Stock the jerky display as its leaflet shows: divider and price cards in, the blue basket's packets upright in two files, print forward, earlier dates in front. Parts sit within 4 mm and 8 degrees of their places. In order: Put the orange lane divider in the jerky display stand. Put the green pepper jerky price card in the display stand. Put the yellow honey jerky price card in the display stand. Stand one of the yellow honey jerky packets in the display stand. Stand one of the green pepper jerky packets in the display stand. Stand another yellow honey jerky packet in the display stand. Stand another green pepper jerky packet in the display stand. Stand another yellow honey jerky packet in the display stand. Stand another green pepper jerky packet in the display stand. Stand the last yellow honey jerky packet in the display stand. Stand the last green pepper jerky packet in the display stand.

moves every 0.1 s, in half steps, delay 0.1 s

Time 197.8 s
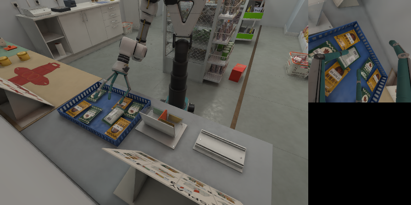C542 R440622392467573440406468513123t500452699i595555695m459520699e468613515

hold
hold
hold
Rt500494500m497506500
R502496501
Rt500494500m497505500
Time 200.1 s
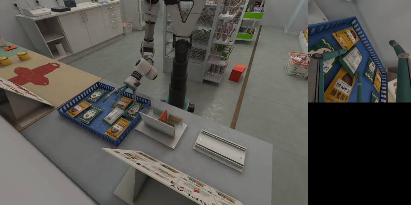C542 R443639392447550432417455531135t500444699i595555695m452528699e486617530

hold
hold
hold
R503498499
hold
hold
R502498501
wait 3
Rt500506500m509494500
Rm510494500
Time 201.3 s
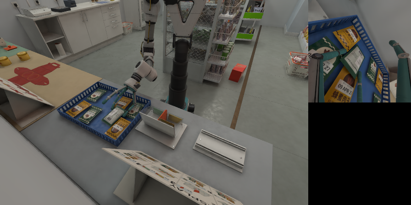C542 R443641391447550432417455531135t500444699i595555695m452528699e487617530

Rm509495500
Rt500505500m509495500
Rt500507500m509493499
Rt500510500m509491499
Rt500511500m507489499
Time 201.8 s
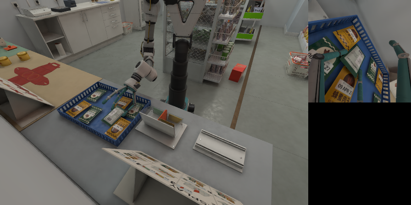C542 R443641392447550432417455531126t500448700i595555695m460526700e487617530

Rt500511499m506487499
hold
hold
R496486500509500493500
R492476498521500485500
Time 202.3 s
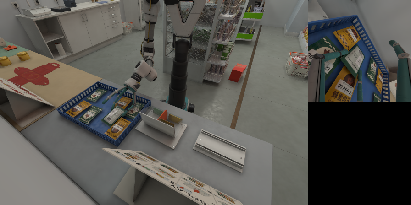C542 R443641391447550432417455531126t500451700i595555695m458525700e487617530

R485462493532498477500e450494432
R485460493540498473500e444492410
R485458493542498469500e446486395
R485458493543498467500
R484460492545498468500
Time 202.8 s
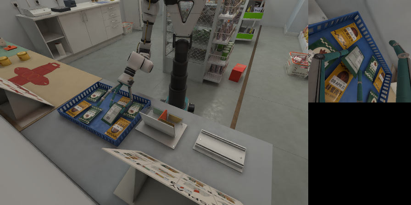C542 R440637391457571444410462522126t500451700i595555695m458525700e478616516

R484462492544498470500
R484466492544498470500
R485470493544498470500
R485472493542498469500
R486476492542498469500e414426414
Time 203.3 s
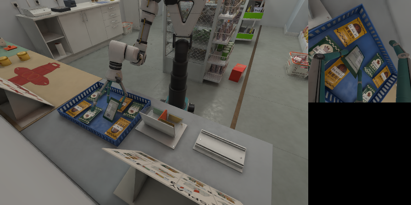C542 R437631391476592470403478511126t500451700i595555695m458525700e471609491

R487480490541498471500e350396447
R481484496543498472500e321374465
R480490502544500470500e350368462
R482494503543500467500e399378451
R486496501536502471500e439396447
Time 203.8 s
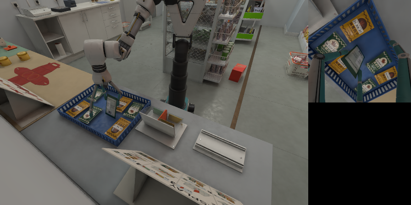C542 R435628391497600501400497505126t500451700i595555695m458525700e445588476

R490498501529500475500e465418453
R495496501516500484500e483450471
R499496502507500492500
hold
hold
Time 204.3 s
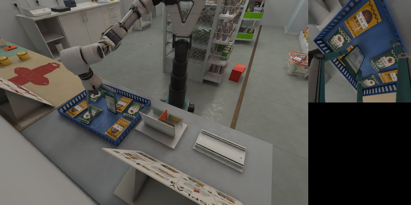C542 R434628392513597521401512506126t500451700i595555695m458525700e437572468

hold
R502500501t500501500m506496500e495492497
R501502498e492488498
R499502495t500501500e491482495
R496502491m503495500e493480491
R492500486e497478486
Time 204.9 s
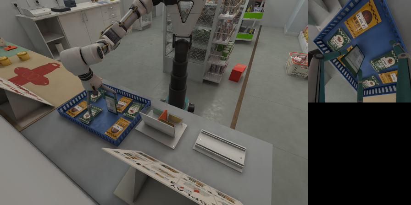C542 R434629392513597521401512506127t500449700i595555695m460526700e436571468

R491498480497500501500e496474484
R485496475493500503500e493472484
R482496468489500507500e492476486
R479498464485500510500
R480504463482500510500
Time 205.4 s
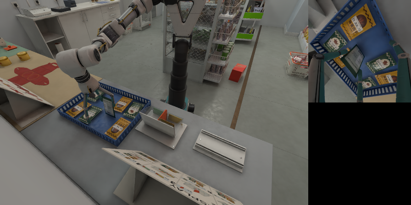C542 R430629387512598518401511506127t500448700i595555695m459526700e435565465

R479510462479500511500
R479520462478500513500
R481526465477500514500
R484532469477500514500
R486536473476500513500
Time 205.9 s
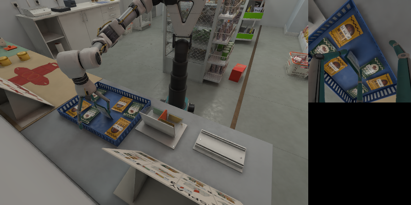C542 R425632377503600505400503505127t500448700i595555695m459525700e435566466

R488540477477500514500
R490538482478500513500
R494538487482500510500
R495534492486500508500
R499530495
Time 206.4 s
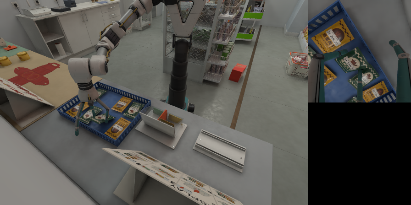C542 R421641371494599489400495505127t500448700i595555695m459525700e434572471

R499526497495500504500
R501518498
R500510500
R502502501
hold
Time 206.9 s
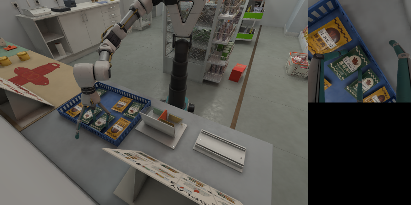C542 R420647370492599485400492505127t500448700i595555695m459525700e435574473

hold
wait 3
R502496504
hold
hold
hold
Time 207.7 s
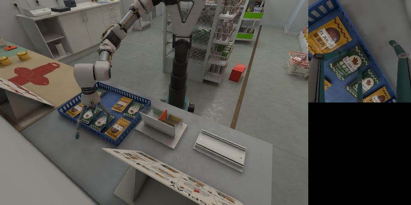C542 R420647370491599485400492505127t500448700i595555695m459525700e435574473

Rt500494500m495503500
Rt500492500m493504500
Rt500492500
Rt500498500m497501500
Rt500502500m501499500
Rt500504500m501498499
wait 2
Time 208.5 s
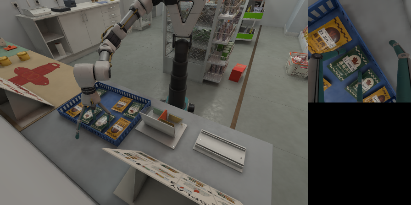C542 R420647370492599485400492505134t500443700i595555695m454527700e435574473

hold
R497498489500498500500
R493498477500496500500
R489498468500494500500
R487498467499494502500
R486498468499494502500
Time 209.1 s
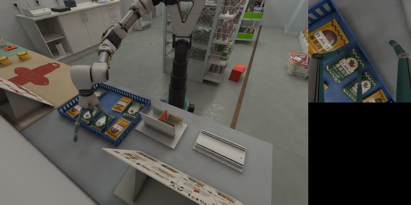C542 R419647366492599485400493503134t500444700i595555695m453527700e437573469

R485498470
R492498479
R497496489499498502500
hold
hold
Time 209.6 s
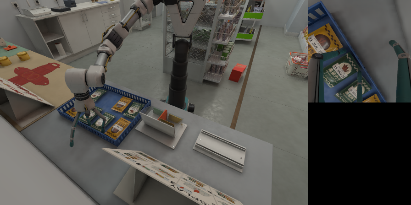C542 R416647361492598485400492500134t500444700i595555695m453527700e440570463

hold
R502500501
R499500502
hold
R502498501
hold
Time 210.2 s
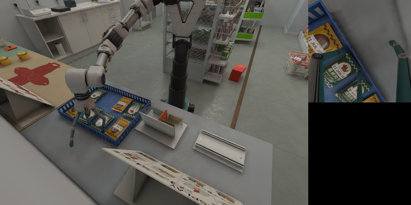C542 R416648361492598484400492500134t500444700i595555695m453527700e440571463

hold
Rt500507500m510494500
hold
hold
Rt500506500m508494500
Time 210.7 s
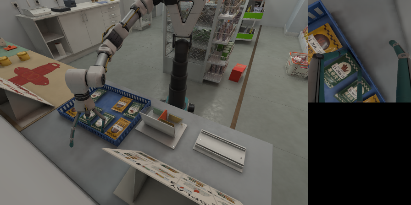C542 R416648361492598484400492500127t500447700i595555695m459525700e440571463

Rt500509500m510491499
Rt500512499m510490499
Rt500513499m508488499
Rt500513499m507486499
hold
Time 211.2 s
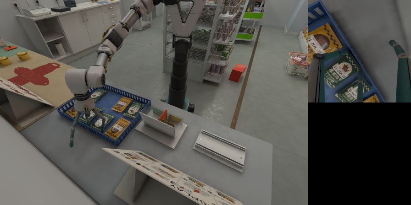C542 R416648361492598484400492500125t500450700i595555695m461526700e440571463

hold
R505482508489502507500
R508466514476502513500
R512450523464504521500
R514442527458504524500
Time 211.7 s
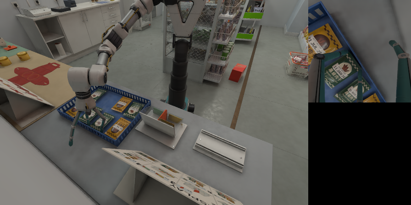C542 R416646361488597479401488501126t500450700i595555695m459525701e438573468

R518438532451504527500
R522438537448504529500
R528434550441504532500
R534434556437504535500
R539436563433504537500
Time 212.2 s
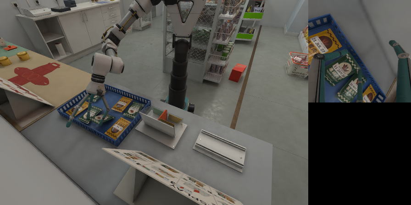C542 R418632366469580448405471512126t500450700i595555695m459525701e429581494

R544436566433504537500e518542625
R553420562443504533500e520534603
R563400554450504528500e520524572
R579386543462502521500e523524539
R595388536471502517500e528530515
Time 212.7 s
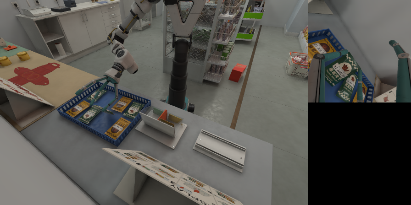C542 R426614377452540422415458531126t500450700i595555695m459525701e431589518

R618400529478502513500e543542486
R635416520485502510500e561552464
R647434507489502507500e578558444
R650446492490502505500e589558430
R648464472491502507500e599554417
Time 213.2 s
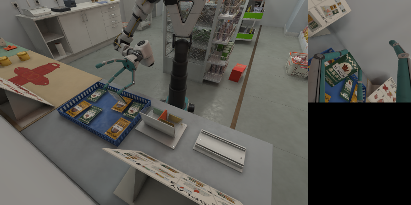C542 R451592383448523418419456539126t500450700i595555695m459525701e442598515

R643478453492502505500e604546408
R637494435492500505500e605534407
R626504426493500503500e597522412
R602508435e578512428
R577506450496500502500
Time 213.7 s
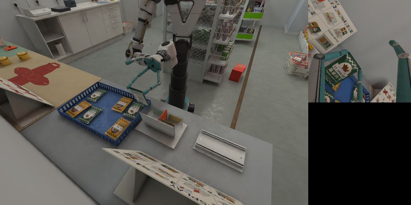C542 R481588373446516417421456542126t500450700i595555695m459525701e465608496

R544502473
hold
R505498499
hold
R503498502500498500500
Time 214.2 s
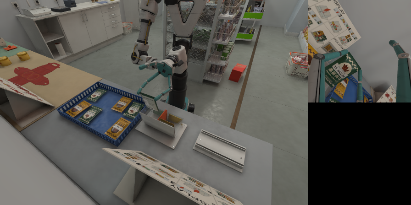C542 R490589366446514417422455543126t500450700i595555695m459525701e473609488

hold
R503502502
R503520502494500506500
R504546500490500513500
R506578501487500513500e486502524
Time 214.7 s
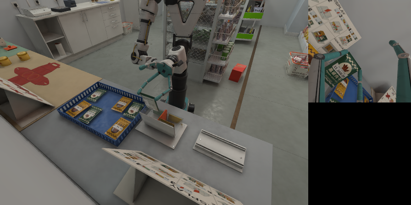C542 R491590366447514416421455543126t500450700i595555695m459525701e473609489

R503600502488500512500e486502524
R502606501490500508500e490502520
R498596499491498507500e497504512
R499562497e499502506
Re499500502
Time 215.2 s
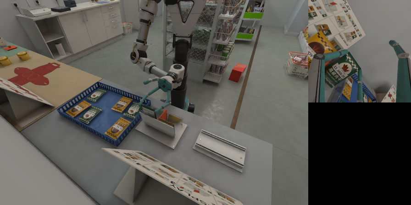C542 R491609366446502416425453547126t500450700i595555695m459525701e471610493

hold
R503498502500500500500
hold
hold
R503504502t500501500m503497500
R504510505m502498500
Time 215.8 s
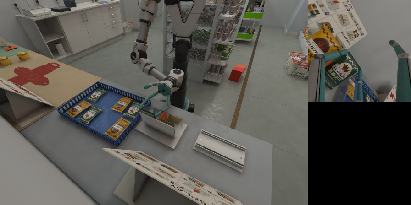C542 R490613365446501416425453547126t500450700i595555695m459525701e471610494

R506514506t500501500
R506510506
R504506505
Rm502497500
hold
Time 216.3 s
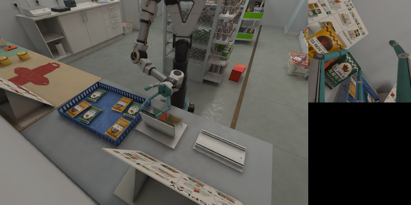C542 R491615366446501416425453547127t500449700i595555695m458526701e472610494

hold
hold
hold
R502500501
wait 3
Rt500496500m497502500
hold
Rt500496500m496501500
Rt500498500m496500500
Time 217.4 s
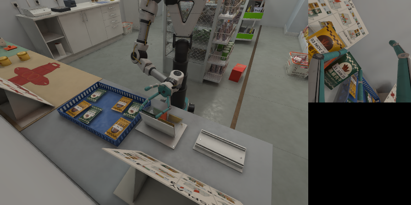C542 R491615366446501416425453547130t500446700i595555695m458528701e472610495

Rm495500500
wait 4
R510488515m493501500
R517476529m490502500
R529460548m490502500
R529450557504500498500m500500499e498506527
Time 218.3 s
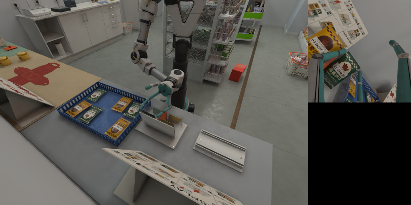C542 R492614368446501416425453547135t500444700i595555695m451529701e472611496

R500452554519500488500m504498499e488504532
R461462542536500479500m505498500e473498533
R421472530551500470500m503498500e464492525
R402482520558500465500e461486507
R396492505560500462500e459480482
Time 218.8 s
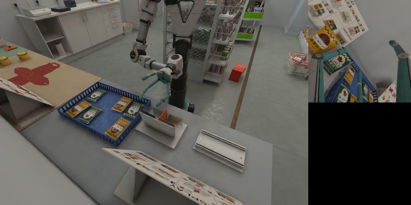C542 R489607378448521418420453539134t500444700i595555695m453528700e468611502

R394502490559498463500e460474457
R395518465556498466500e461466437
R395532442554498469500e466460421
R394548420549498469500e471452405
R393556406545498471500e476444397
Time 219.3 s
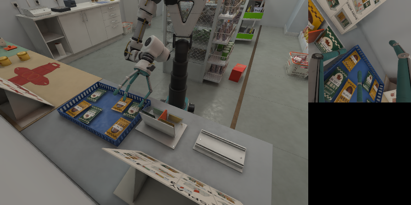C542 R466612375460565436409463520133t500444700i595555695m453527700e460605494

R396560400543500472500e480438393
R403556405538500476500e487430390
R423546423531500479500
R443534443523498486500
R467518469512498491500
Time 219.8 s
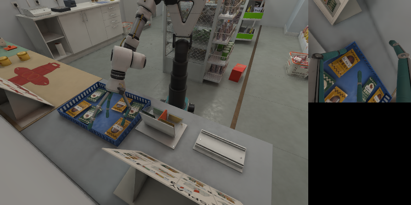C542 R445627356475588460403477509133t500444700i595555695m453527700e456592471

hold
R498500499500500500500
R503496502
hold
hold
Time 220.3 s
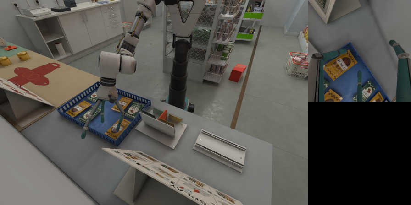C542 R441629353479591465402480508133t500444700i595555695m453527700e456588466

hold
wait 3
Rt500491500m506496500
hold
hold
hold
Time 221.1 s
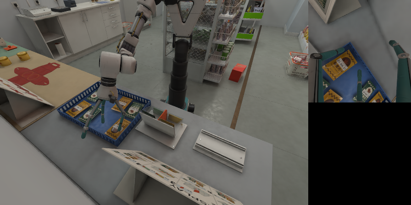C542 R441629353479591465402480508135t500436700i595555695m458524700e456588466

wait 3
R503496502
hold
hold
R495508497508504495500
R488520493516506489500
R483530490523510481500
R481536489526510480500
R484536492523510481500
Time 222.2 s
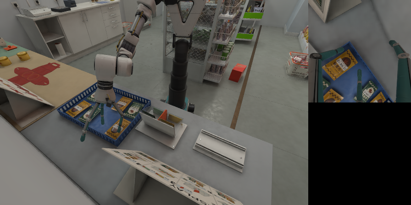C542 R439633352483595473402485509135t500435700i595555695m459523700e458585461

R485534493521510485500
R490532497513506489500
R497528498509504493500
R501530503
R503528502
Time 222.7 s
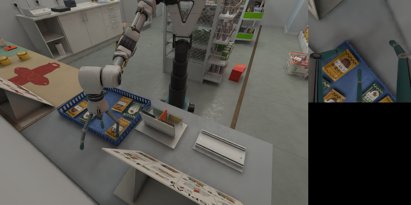C542 R437641351493599487401494514135t500435700i595555695m459523700e461576451

R501532503
R502528501
R501520503
R503508502
hold
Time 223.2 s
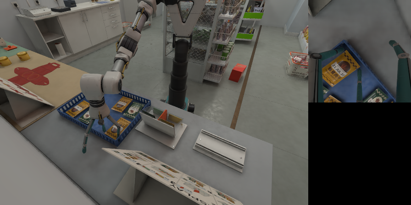C542 R437648351493599488401495514135t500435700i595555695m459523700e463576450

hold
hold
R502494501
hold
Rt500499500
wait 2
R503496502t500509500m511494500
hold
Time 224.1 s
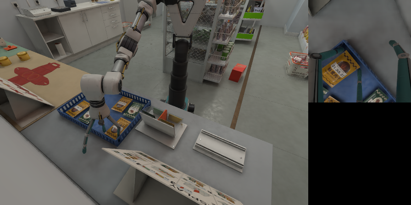C542 R437648351493599488401495514135t500435700i595555695m459523700e463576450

Rm510494500
Rt500507500m510493499
Rt500510499m510492498
Rt500511499
Rt500513499
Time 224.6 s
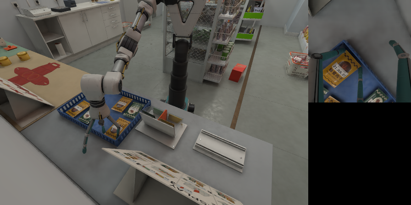C542 R437648351493599488401495514125t500441699i595555695m469522700e463576450

Rt500513500
hold
hold
R505482508489500507500
R508468514477502514500
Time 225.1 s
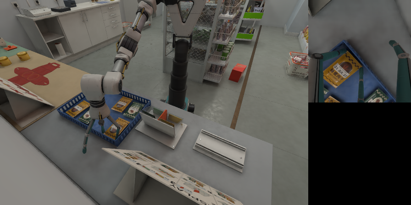C542 R437648351493599488401495514123t500445699i595555695m470525700e463576450

R512452523464502521500e465580598
R514444527458502524500e467578606
R516440531453502528500e471574614
R523440535449504530500e481570617
R527438544443504533500
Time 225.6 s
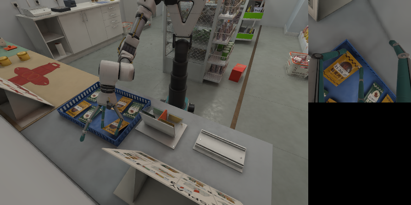C542 R438637354477589461403483519123t500445699i595555695m470525700e457591469

R532436552439504536500
R536438561436504536500
R541438567438504537500
R545424569443502533500e517540622
R548404568451502531500e513526599
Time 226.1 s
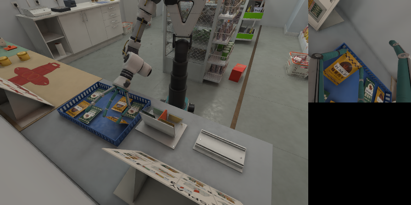C542 R443622364456556430410471533123t500445699i595555695m470525700e457605497

R555388568460502525500e511516574
R567386571470502519500e516514554
R585392572477502514500e528516538
R599404571484502511500e542520523
R614424552488502509500e558524500
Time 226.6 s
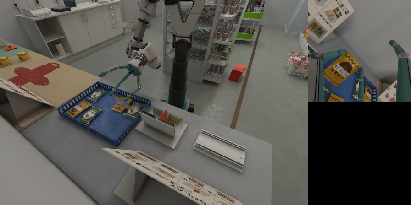C542 R456597378449529419415467542123t500445699i595555695m469525700e461610513

R621444524490502505500e571524475
R627468483492500505500e584522446
R631486448493500503500e593516423
R636500425495500504500e598508410
R636504414e598498407
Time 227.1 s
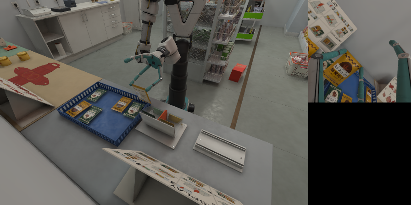C542 R482588378447522418417466544123t500445699i595555695m469525700e478615507

R633506414496500502500e593488411
R623504420e584484418
R602504435496498502500e567482435
R575502452497498501500e549486453
R544502473
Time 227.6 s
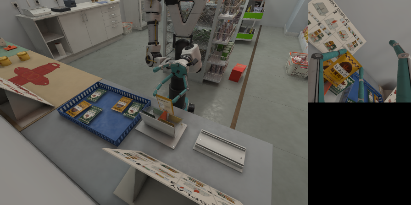C542 R508590361446519418418466546123t500445699i595555695m469525700e498613488

hold
hold
hold
hold
hold
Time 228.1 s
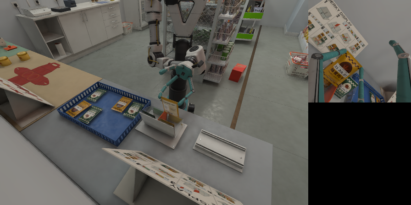C542 R511590358447518417418466546123t500445699i595555695m469525700e502612485

hold
R503520502495500504500
R505546503490500508500
R505582503488500509500
R505600503488500509500e470506522
R503606499489498507500
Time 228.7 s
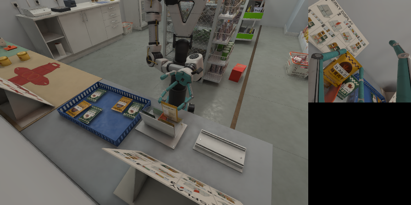C542 R512598359446512417419466547123t500445699i595555695m469525700e499613487

R500594496490498505500
R500564496493498503500
hold
hold
hold
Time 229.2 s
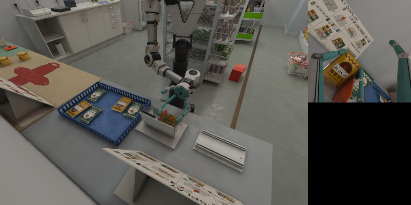C542 R512614358446506416420466549123t500445699i595555695m469525700e496613489

hold
R503504502t500499500m504493499
R504510505
R506512506
R506510506t500503500
R504506505
